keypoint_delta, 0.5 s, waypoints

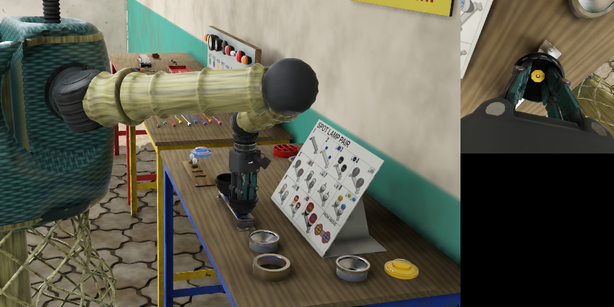R 59 671 1646, 1 100 1, -80 1 -59, 30. Base. Camera 751, 1 31 95, 100 -3 0

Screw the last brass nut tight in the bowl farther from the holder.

R499500500460499521542499481 B500500500
